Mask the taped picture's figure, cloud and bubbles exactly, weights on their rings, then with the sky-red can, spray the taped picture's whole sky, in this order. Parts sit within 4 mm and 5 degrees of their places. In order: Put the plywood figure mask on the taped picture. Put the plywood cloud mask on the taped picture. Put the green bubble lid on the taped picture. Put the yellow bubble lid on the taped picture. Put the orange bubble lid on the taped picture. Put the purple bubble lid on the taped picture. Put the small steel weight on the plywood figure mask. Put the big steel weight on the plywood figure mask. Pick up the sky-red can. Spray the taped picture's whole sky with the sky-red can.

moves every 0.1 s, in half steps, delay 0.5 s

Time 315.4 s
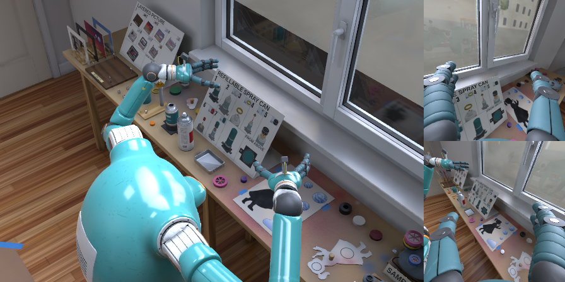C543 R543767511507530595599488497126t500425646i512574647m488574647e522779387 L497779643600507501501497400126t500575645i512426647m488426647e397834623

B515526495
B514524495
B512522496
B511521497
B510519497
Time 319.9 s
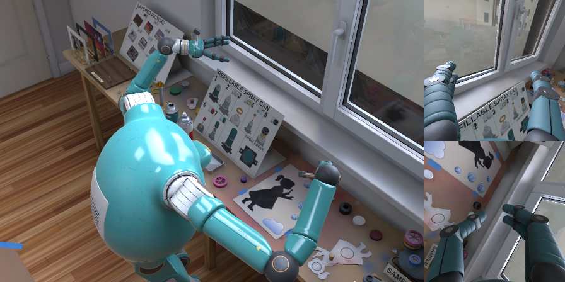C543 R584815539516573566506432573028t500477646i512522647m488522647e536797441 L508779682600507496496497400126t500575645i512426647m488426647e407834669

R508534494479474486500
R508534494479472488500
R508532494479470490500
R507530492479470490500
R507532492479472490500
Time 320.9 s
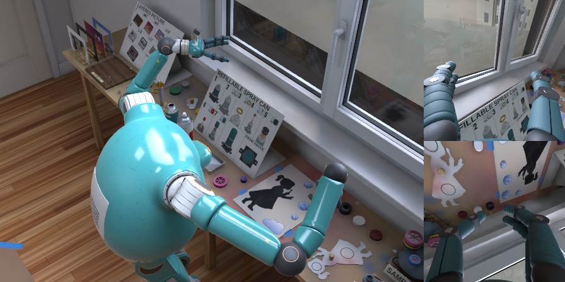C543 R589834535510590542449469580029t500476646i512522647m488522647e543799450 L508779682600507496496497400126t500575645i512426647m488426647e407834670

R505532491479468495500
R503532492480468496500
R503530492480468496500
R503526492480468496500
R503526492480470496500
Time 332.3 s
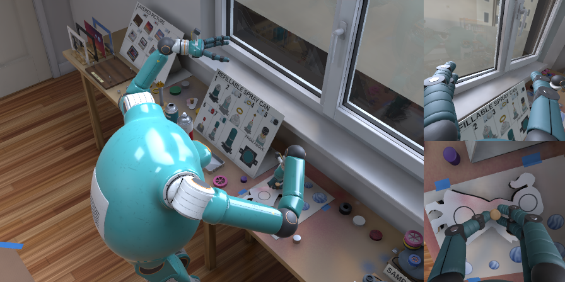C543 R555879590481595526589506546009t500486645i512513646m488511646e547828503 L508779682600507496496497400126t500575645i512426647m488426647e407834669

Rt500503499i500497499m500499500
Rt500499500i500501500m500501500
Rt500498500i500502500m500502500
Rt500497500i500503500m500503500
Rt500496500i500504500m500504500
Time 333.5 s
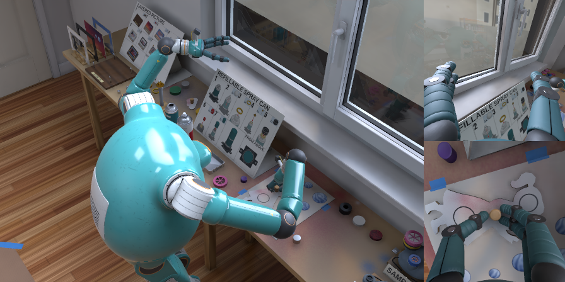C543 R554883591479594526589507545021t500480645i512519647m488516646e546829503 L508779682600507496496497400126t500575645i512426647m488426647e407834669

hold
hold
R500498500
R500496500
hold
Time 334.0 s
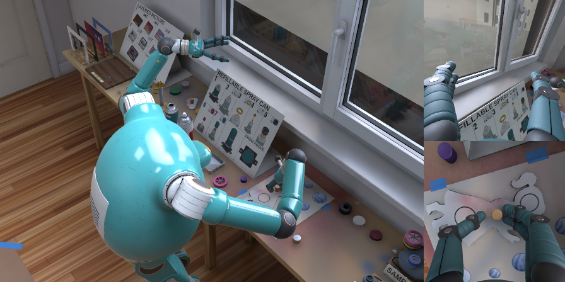C543 R554883591479594526589507545030t500476645i512523647m488523646e546829503 L508779682600507496496497400126t500575645i512426647m488426647e407834669

Rm500499500
Rm500498500
hold
hold
R501500502499498494500
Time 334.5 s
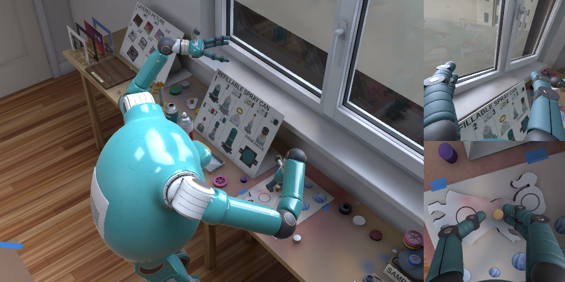C543 R554882591479594526589507545031t500476645i512523647m488526647e546829503 L508779682600507496496497400126t500575645i512426647m488426647e407834669

R502500504498496487500
R502500504498496487500
R502500504499498489500
hold
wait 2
Rt500504501i500495500m500494500
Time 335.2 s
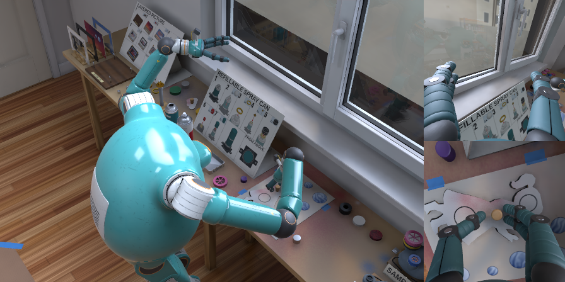C543 R555882591484596525588503547030t500476645i512523647m488524647e547829504 L508779682600507496496497400126t500575645i512426647m488426647e407834669

hold
Rt500505500i500495500m500494499
Rt500506500i500495500m500494500
Rt500506500i500495500m500494500
Rt500505500i500495500m500495500
Ri500494500
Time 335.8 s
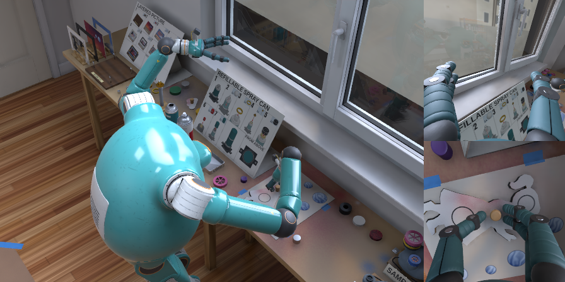C543 R555882591487596525588500547026t500478646i512521647m488521647e547828504 L508779682600507496496497400126t500575645i512426647m488426647e407834669

Rt500500499i500494499m500499499
Rt500507497i500496498m500494498
Rt500514494i500493496m500490496
Rt500515494m500490496
R500500500t500513495i500493497m500490496
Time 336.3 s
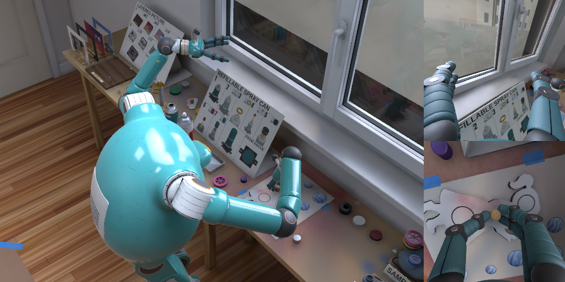C543 R555882591487596525588500547013t500485646i512514647m488515647e547828504 L508779682600507496496497400126t500575645i512426647m488426647e407834669

Rm500489496
Ri500492497
hold
hold
R502490499
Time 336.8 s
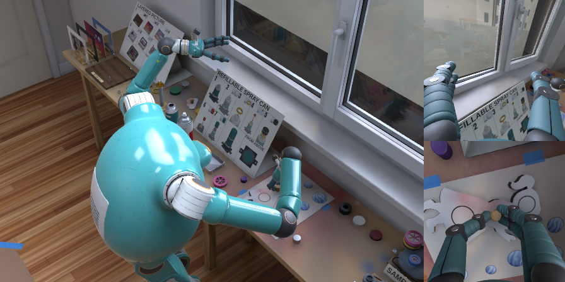C543 R555882591487596524588500547010t500487645i512512646m488514647e547828504 L508779682600507496496497400126t500575645i512426647m488426647e407834669

R501478497
R501466497
R500462496
R503470492
R502484490500502500500
R499494489
R499496489498504501500
R501498493
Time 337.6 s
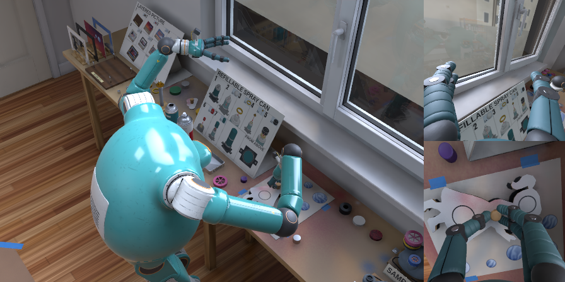C543 R555877591487596525588499548009t500486645i512512646m488514647e548827503 L508779682600507496496497400126t500575645i512426647m488426647e407834669

hold
hold
hold
hold
R496508506500498500500
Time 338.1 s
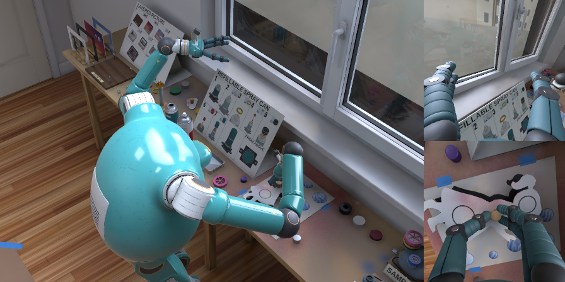C543 R555874588488596524589500546009t500486645i512512646m488514647e549825501 L508779682600507496496497400126t500575645i512426647m488426647e407834669

R495520512498494501500
R493526512498494501500
R495526512498494501500
R497524508
R498518505
R498514501
R500512500
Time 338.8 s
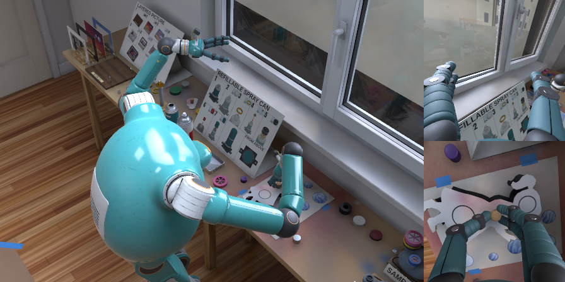C543 R555876589487596523588501547009t500486645i512512646m488514647e548826502 L508779682600507496496497400126t500575645i512426647m488426647e407834669

hold
R500502500t500509496i500495498m500492497
Rt500503499i500498499m500497499
Rt500499500i500501500m500501500
Rt500498500i500502500m500502500
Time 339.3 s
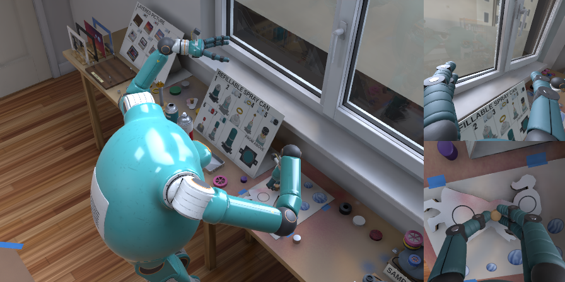C543 R554881591486596522587501549009t500486645i512512646m488514647e547828505 L508779682600507496496497400126t500575645i512426647m488426647e407834669

Rt500497500i500503500m500503500
Rt500496500i500504500m500504500
Rt500492500i500509500m500508500
Rm500506500
hold
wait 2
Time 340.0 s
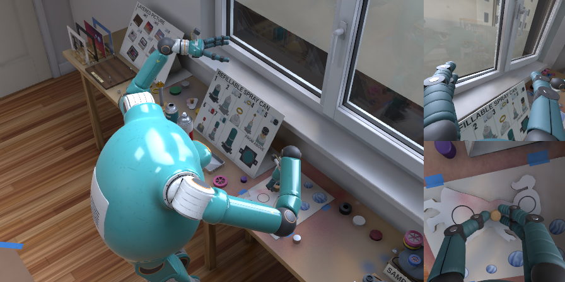C543 R554882591486596522587501549016t500483646i512515646m488517647e547828505 L508779682600507496496497400126t500575645i512426647m488426647e407834669

hold
R499486498
R501470497
R505452493
R507440492503502501500
R511444486509514500500e514480471
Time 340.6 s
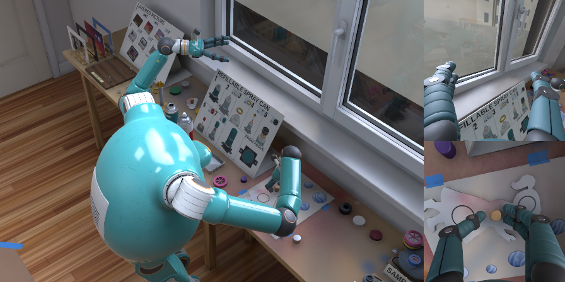C543 R554882591486596522587501549030t500476646i512523646m488523647e547828505 L508779682600507496496497400126t500575645i512426647m488426647e407834669

R515454481515524499500
R521460479519530497500
R521460479521532497500
R526454476521532497500
R529448472519530497500
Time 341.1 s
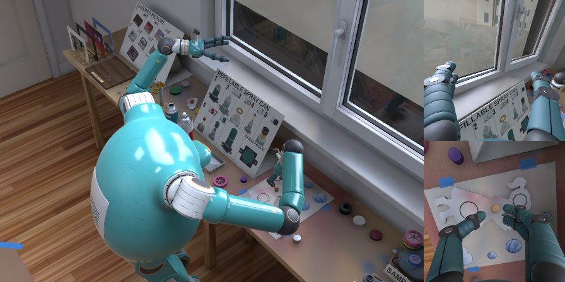C543 R555871590486596524588500548031t500476646i512523646m488523647e549825503 L508779682600507496496497400126t500575645i512426647m488426647e407834669

R531444469519530497500
R530446470519530497500
R529448472521530497500
R528450475521530497500
R528452475520532495500
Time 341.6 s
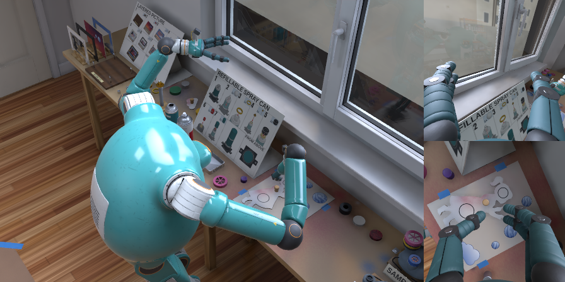C543 R562860584499590543598492520031t500476646i512523646m488523647e549824489 L507779682600507496496497400126t500575645i512426647m488426647e407834670

R526454476519532497500
R526452476521530497500
R528450475521530497500
R527450473521532497500
R527448473519532497500
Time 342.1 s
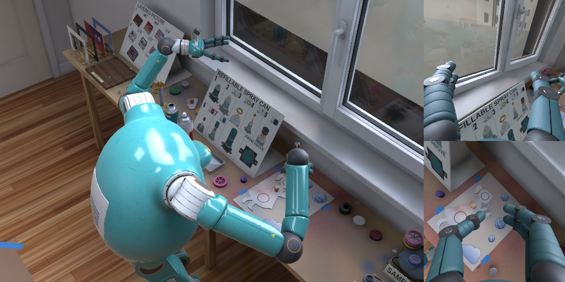C543 R570845577515581556599488490031t500476646i512523646m488523647e547824477 L508779682600507496496497400126t500575645i512426647m488426647e407834670

R530448474518530496500
R530448474520530495500
R528450475521532497500
R525454479521532497500
R521462483518528496500
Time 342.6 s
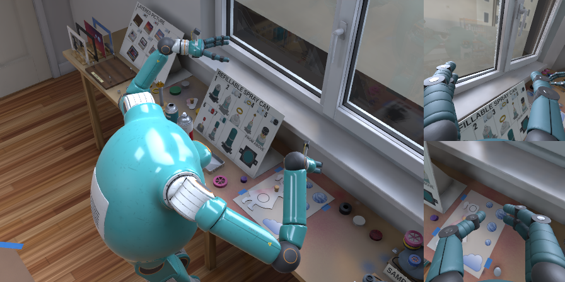C543 R578832570536570562591490460031t500476646i512523646m488523647e544824469 L508779682600507496496497400126t500575645i512426647m488426647e407834669

R517470485514524497500
R511478490510516497500
R506486495506510499500
R504496498
R502498499502502499500
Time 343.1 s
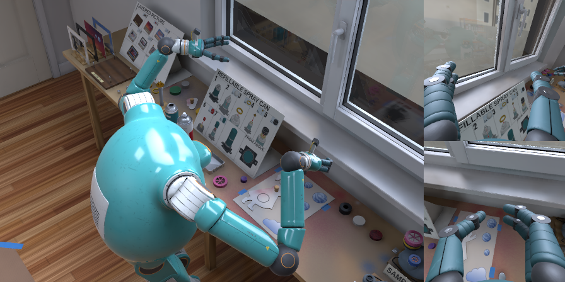C543 R586818563556557560575496434031t500476646i512523646m488523647e543825467 L508779682600507496496497400126t500575645i512426647m488426647e407834669

hold
hold
hold
L499498498497500499500
L500494496494502496500
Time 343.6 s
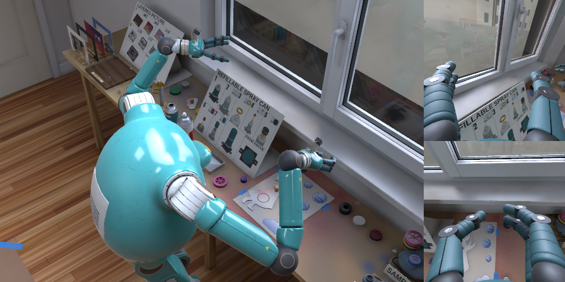C543 R589814561563553557567500426031t500476646i512523646m488523647e543826468 L508779682600507496496497400126t500575645i512426647m488426647e407834670

L502488490488504493500e499502498
L502482486481508489500e497500499
L499474480473510486500e499502498
L497466477465512484500e501506497
L496458473459516480500e500506496
L492454475451520477500e499508494
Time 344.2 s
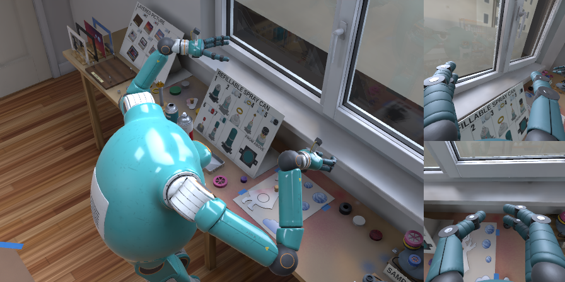C543 R589814561563552557567500426031t500476646i512523646m488523647e543827468 L508778682600505495495494400126t500575645i512426647m488426647e407835669

L487448478443522475500e499508494
L482442482434526475500e501510493
L476436487427530474500e501510493
L469432495421534472500e503510492
L463436507414540471500e502514490
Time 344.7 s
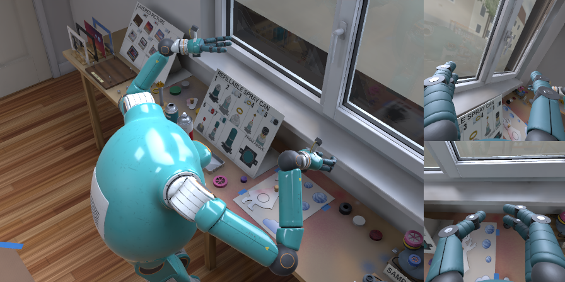C543 R589814561563552557567500426031t500476646i512523646m488523647e543827468 L507768676598487485481466408126t500575645i512426647m488426647e407835669

L458438523409544469500e502514490
L455444540403548470500
L454454556398552470500
L455468571392556466500
L460488587389560466500
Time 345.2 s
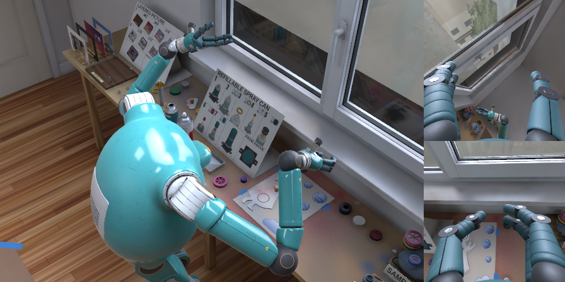C543 R589814561563552557567500426031t500476646i512523646m488523647e543827468 L500751673586452481449427455126t500575645i512426647m488426647e407837667

L468510598386562463500
L476534605381562463500
L490560606380560461500e498512487
L501584602378558460500e498512487
L513604589379552459500e499510489
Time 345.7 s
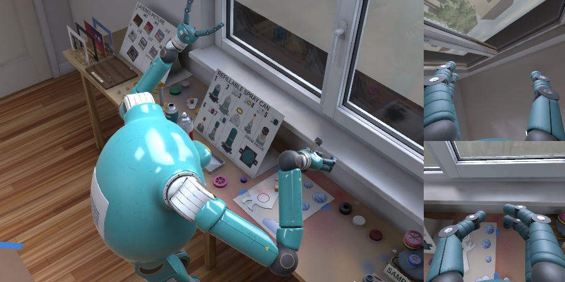C543 R589814561563552557567500426031t500476646i512523646m488523647e543827468 L488738688563423508431450553126t500575645i512426647m488426647e407840665

L522624576379546459500e496506493
L526636561382538460500e496504496
L527640545386528463500e495500498
L523638533392518466500e494496501
L518636522396510471500e493492504
